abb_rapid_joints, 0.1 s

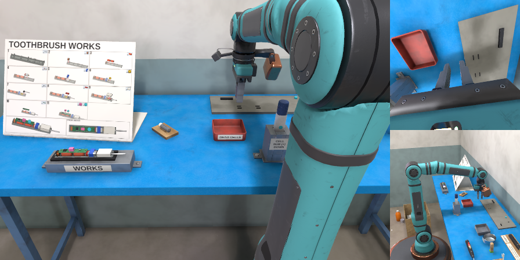R joints -3 -7 110 1 77 92, 577 28 82, -1 1 -100, 100 1 -1, 23. Camera -250 168 460, 85 1 -53, 1 -100 0
MoveAbsJ [-2.8,-7.1,109.9,0.7,77.4,92.2], vmax, fine, tool0;
g_MoveTo 22.6;

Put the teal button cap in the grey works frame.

MoveAbsJ [4.3,-3.2,106.1,0.0,77.2,85.2], vmax, fine, tool0;
